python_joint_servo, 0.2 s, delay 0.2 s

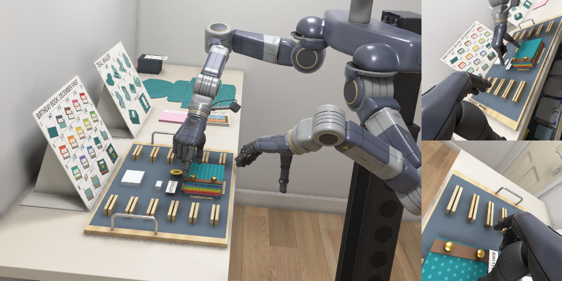R joints 27 91 -107 94 80 -36 16, 483 15 100, 0 1 -100, 54 84 1, 68, tips 15 -10 124, 15 104 124, 6 43 74, -10 40 66, -21 39 59. L joints 95 59 -63 104 106 -90 -50, 376 325 207, 14 -22 -97, -54 80 -26, 96, tips 15 12 123, 21 -106 124, 4 -106 125, -13 -107 122, -28 -104 102. Torso joints 563. Base. Camera 835 1600 763, -23 -91 -34, -97 22 7
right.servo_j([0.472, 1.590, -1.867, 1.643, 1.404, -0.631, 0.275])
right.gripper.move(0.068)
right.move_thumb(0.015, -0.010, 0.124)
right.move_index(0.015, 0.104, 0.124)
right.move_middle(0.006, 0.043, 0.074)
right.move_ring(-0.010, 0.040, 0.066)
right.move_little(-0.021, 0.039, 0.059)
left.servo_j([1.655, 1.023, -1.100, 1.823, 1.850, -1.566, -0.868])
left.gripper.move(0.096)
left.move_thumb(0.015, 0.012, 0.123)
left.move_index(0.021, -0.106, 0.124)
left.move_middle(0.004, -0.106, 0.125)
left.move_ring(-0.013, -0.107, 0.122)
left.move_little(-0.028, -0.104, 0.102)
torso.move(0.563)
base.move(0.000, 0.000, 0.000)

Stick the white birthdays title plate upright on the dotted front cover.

right.servo_j([0.528, 1.569, -1.843, 1.666, 1.324, -0.621, 0.496])
right.gripper.move(0.038)
right.move_thumb(0.015, 0.011, 0.124)
right.move_index(0.015, 0.079, 0.126)
right.move_middle(0.006, 0.043, 0.075)
right.move_ring(-0.010, 0.041, 0.066)
